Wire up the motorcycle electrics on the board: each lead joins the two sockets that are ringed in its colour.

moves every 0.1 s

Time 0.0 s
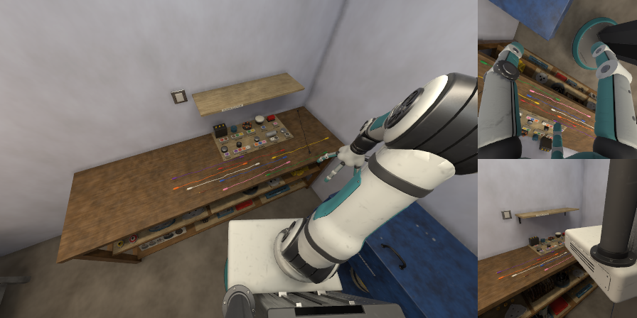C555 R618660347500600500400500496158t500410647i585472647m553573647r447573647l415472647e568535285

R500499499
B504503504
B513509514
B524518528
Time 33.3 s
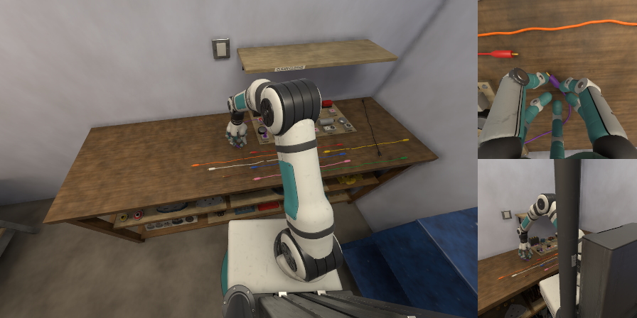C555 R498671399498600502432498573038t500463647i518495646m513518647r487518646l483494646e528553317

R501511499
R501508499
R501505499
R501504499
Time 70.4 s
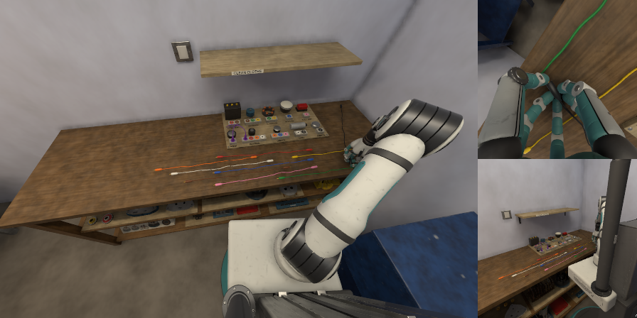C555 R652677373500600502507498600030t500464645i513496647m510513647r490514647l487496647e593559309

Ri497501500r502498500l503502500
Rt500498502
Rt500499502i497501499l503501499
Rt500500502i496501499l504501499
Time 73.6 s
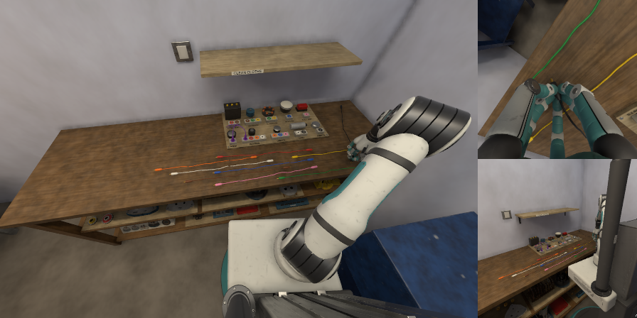C555 R652670373500600503507497600012t500487644i512497649m509512647r492512647l489497649e591556307

hold
hold
hold
R500496499t500494503i495501498m497496499r502496499l505501498
R500493499m496495499r503495499
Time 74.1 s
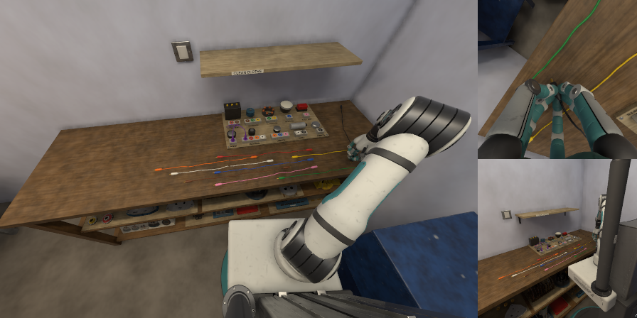C555 R652670373500600503507497600011t500488644i512497649m508512647r492512647l488497649e591556307

R500490499
R499489499t500502499i489503494m497496497r503496497l511503494
R499487499t500511494i480506487m492489491r508489491l520507487
R499486499t500518489i472509479m487482484r513482484l529510479
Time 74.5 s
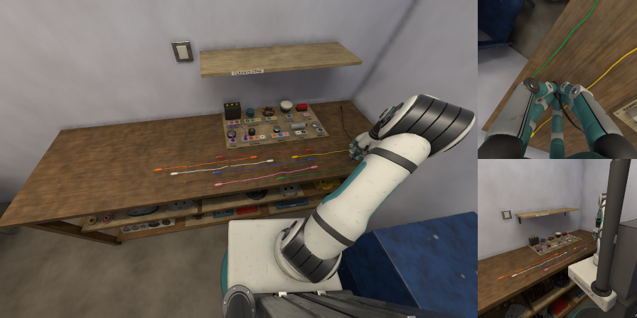C555 R652666373500600503507497600009t500485645i511496649m507509647r493509646l489496649e590555306

R499485499i471509478m487481484r514482484l530509478
R499486499
R500490500t500513492i471508479r513482485
hold
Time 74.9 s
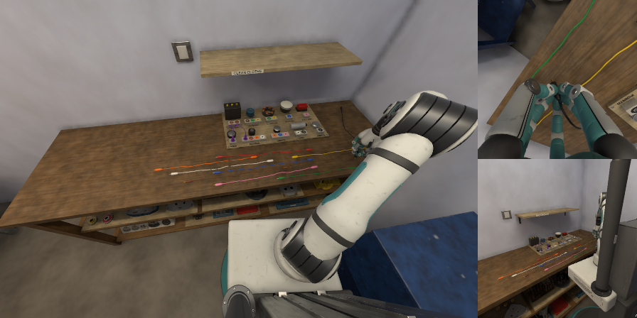C555 R652661373500600503507497600007t500488644i511497648m506509646r493509646l489497648e589553304

R499499499l530508478
hold
hold
hold
R497492490
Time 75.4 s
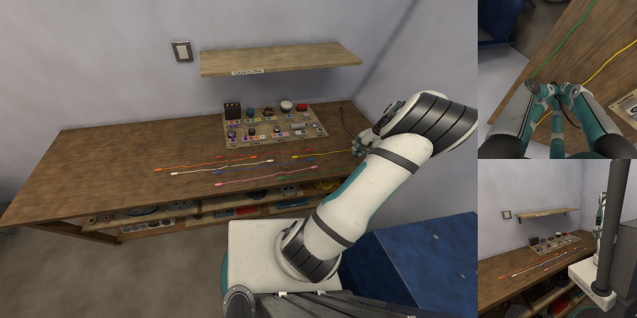C555 R652661373500600503507497600007t500488644i511497648m506509646r493509646l489497648e589553304

R494486479t500512493i473507481m490483487r511484488l528506480
R490485466t500511494i474506483m491485489r510486489l527506482
R487488456t500510494i475505484m492486490r509487490l525505483
R486490450i476505485r508488491l525505484
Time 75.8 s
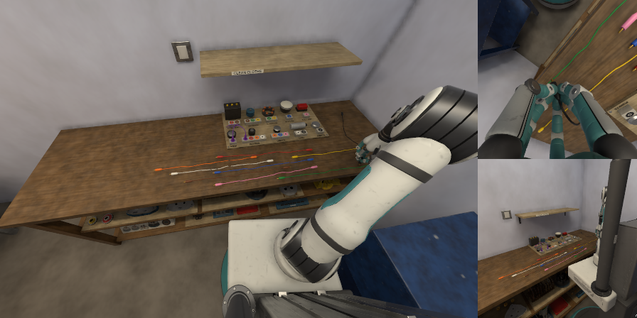C555 R648655357501600503507497600007t500487644i511496649m507508646r493509646l489496649e584545295

R485491447t500510494m492487491l524505484
R484491447i477505485m493488491r508489492
R485490448r507489492
R485491448t500509494m493488492l523504485
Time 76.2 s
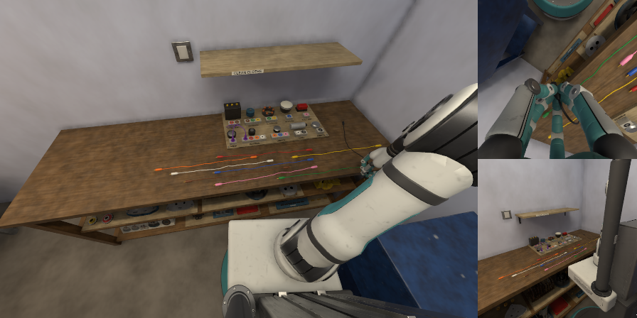C555 R642651335501600503507497600007t500487644i511497649m507509646r493509646l489496649e574536281

R485491448
R485491448m494488492
R485491448i477504486r507490493
R485491448
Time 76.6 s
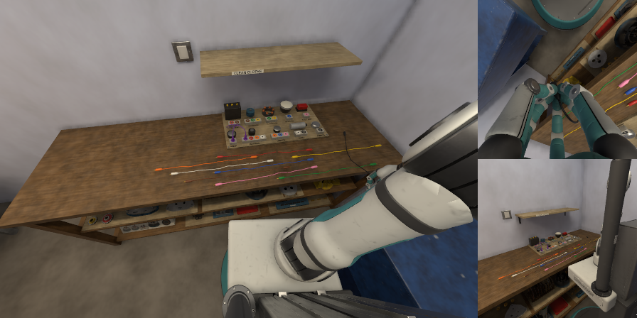C555 R636648315501600504507496600007t500487644i511496649m507509646r493509646l489496649e562530269

R485491448
R483491449
R479491455m494489493r506490494
R469494478500499500500
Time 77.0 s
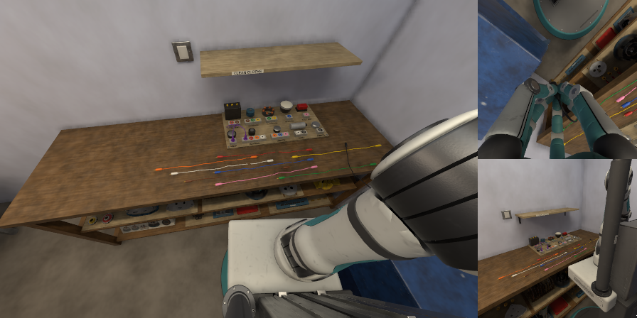C555 R629645294501600504507496600007t500487644i511496649m507509646r493509646l489496649e548529260

R462497504502499500500
R469500529504499500500
R481502546505498500500
R490504553506497500500
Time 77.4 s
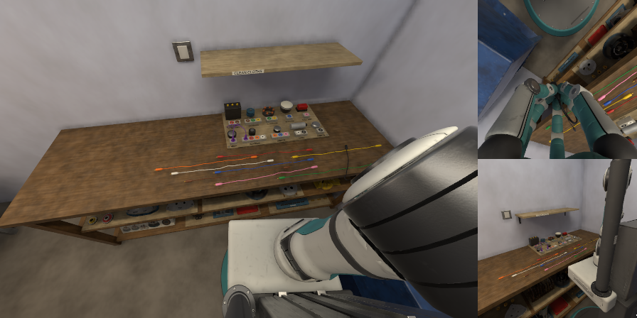C555 R616645306501600510504490599007t500487644i511496649m507509646r493509646l489496649e539529256

R493504555507498500500
R493503555508498500500
R493502555509497500500t500510494i477504485m494490493l524503485
R493503555509497500500
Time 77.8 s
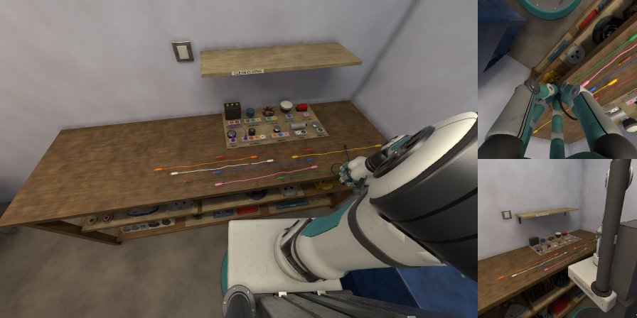C555 R612646329501598520500480598007t500487644i511496649m507509646r493509646l489496649e547529259

R493503555509497500500
R493503555510497500500
R493503554510497500500m495490494r505491494
R493504554510497500500
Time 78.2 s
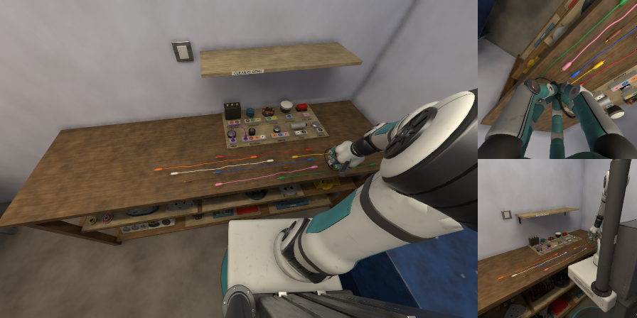C555 R608648352500595532496468595007t500487644i511496649m507509646r493509646l489496649e554529267

R492504555510497499500
R492503555509498499500
R493503555509497500500
R493503555509497500500
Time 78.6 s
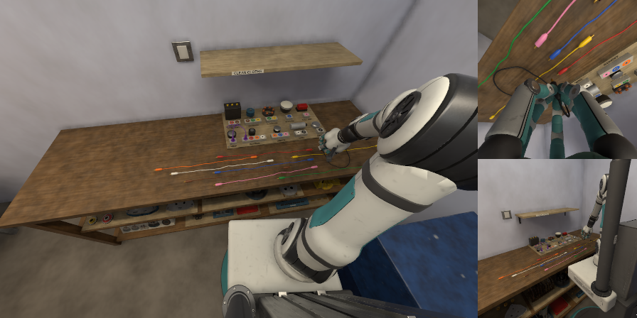C555 R605649373500591542492458590007t500487644i511496649m507509646r493509646l489496649e560531278

R493503555509497500500
R492503554508498499500
R493504554508498499500
R493506554507498500500
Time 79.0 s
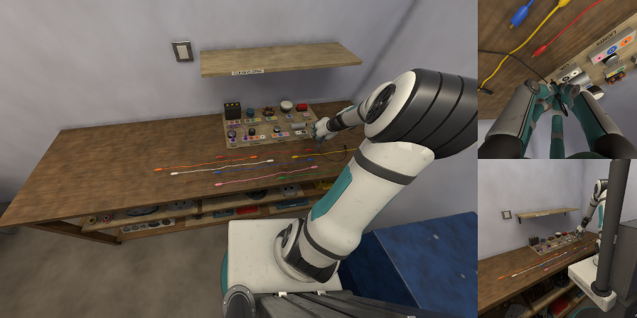C555 R600651399498585553489447584007t500487644i511496649m507509646r493509646l489496649e564536291

R494509551506498500500
R495513544505499500500
R496515535
R497514527t500511494i476503485m496491495r504492495l524502485
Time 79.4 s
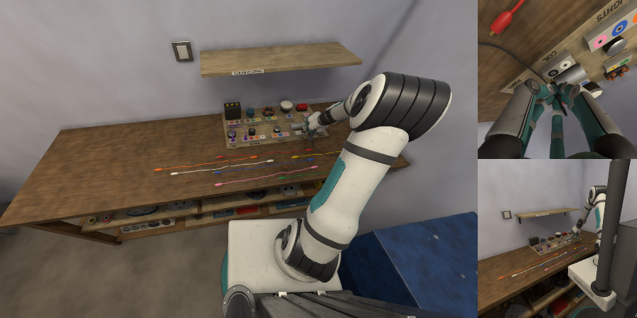C555 R598657416498582557488443582007t500487644i511496649m507509646r493509646l489496649e567543304

R498512520
R499507510
R500502503
hold
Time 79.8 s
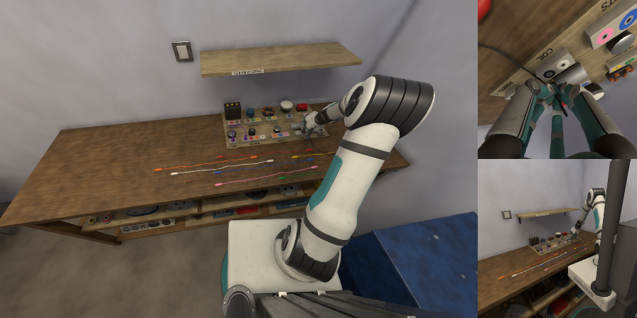C555 R598660420498582557488443581007t500488644i511496649m507509646r493509646l489496649e568547309

hold
R500499499
hold
R501501499501500501500t500515490i469505478m492485490r509486490l531504478
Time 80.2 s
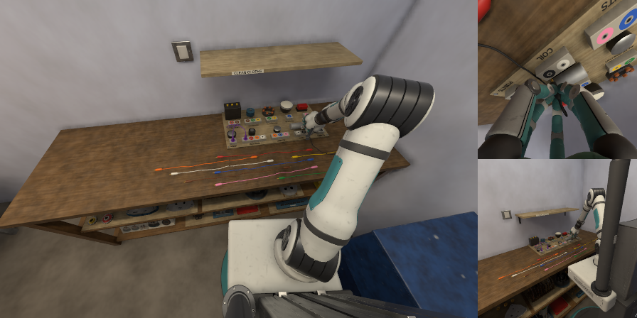C555 R598660420497582557488443581007t500488644i511496649m507509646r493509646l489496649e568547309

R503503498502499505500t500516489i468506476m491483488r509485489l532505476
R504504498503499506500r510485489l533505476
R503504499t500516489l532505476
R501505499
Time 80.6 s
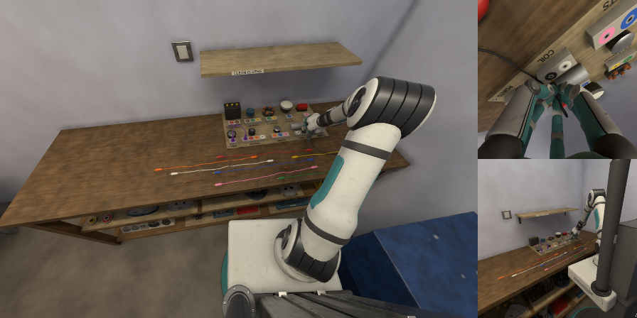C555 R599662420492580559490440579006t500488643i511496648m507508646r493509646l490496648e570548310

R499504499
R499503499
R500503499
R500503499
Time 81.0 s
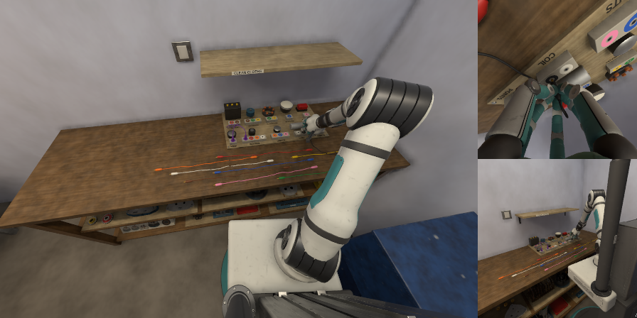C555 R599664420492580560490440579006t500488643i511497648m507509646r493509646l490496648e571549311

R500503499
R500503499
hold
hold
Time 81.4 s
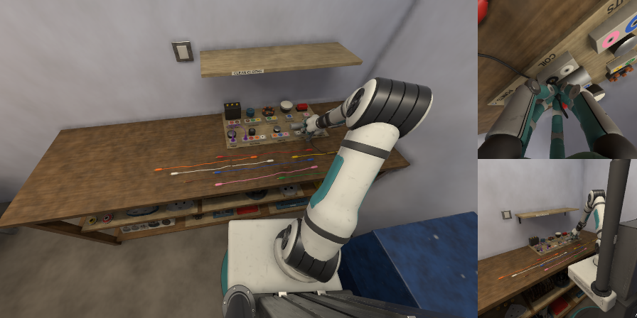C555 R599664420492580560490440579006t500488643i511497648m507509646r493509646l490496648e571549311

R500503500t500519487i463507470m489481485r511482486l537506471
R500505500t500524481i457510459m484474476r516475477l543508460
R500507501t500525480i457510458m483473475r517474476l544509458
R500508501
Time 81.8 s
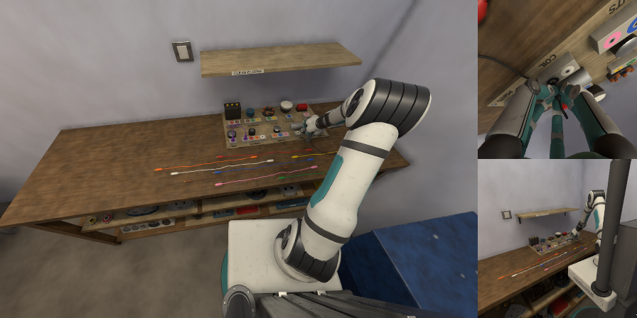C555 R599665420492580560490440579006t500489643i510497648m506509646r493509646l490497648e571549312

R499509502t500523482i457509459l543508459
R499509502
R500508502t500520486i460512462m479470468r521471468l540513462
R500510503500500501500
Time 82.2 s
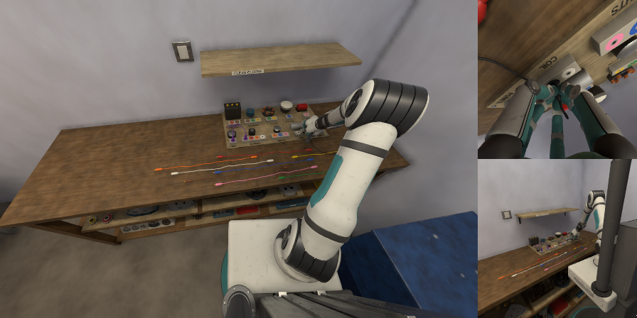C555 R599666421493580560490440579006t500489642i510498648m506509646r493509646l490497648e572550313

hold
hold
R500507502
R500504501
R500501500
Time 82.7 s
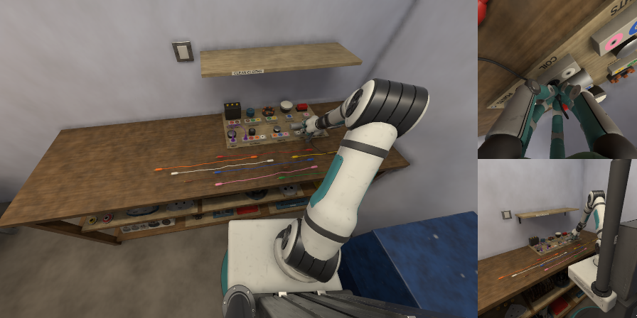C555 R599666421492580560491440579006t500489642i510498648m506509646r494509646l490498648e572550313

R500499499
hold
hold
R500499500
R500500500t500511493i476507484m488483486r512484487l524507484
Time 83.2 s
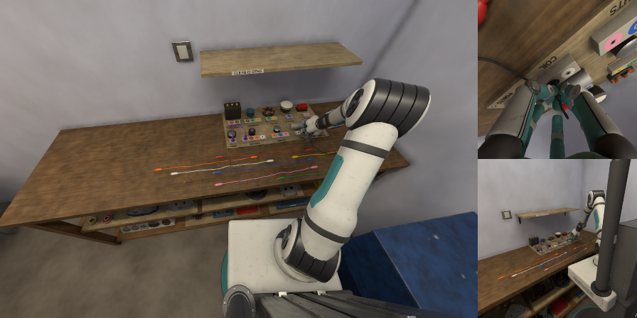C555 R599666420492580559491440580006t500489643i510498648m506509646r494509646l490497648e571550312

R500501500t500501500i499500500m500499500r500499500l501500500
R500502500t500499500i501500500m500501500r500501500l499500500
hold
Rt500499500i500500499m500500499r500500499l500500499
